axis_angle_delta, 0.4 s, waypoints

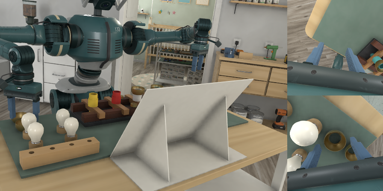R 366 -424 57, 0 0 -100, -70 -71 0, 73. L 362 386 190, 0 0 -100, 34 -94 1, 56. Base. Camera 1290 -630 444, -76 58 -30, 58 81 10

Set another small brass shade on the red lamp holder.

right position: 0.0 0.1 -2.7
base: 0.0 0.0 0.0
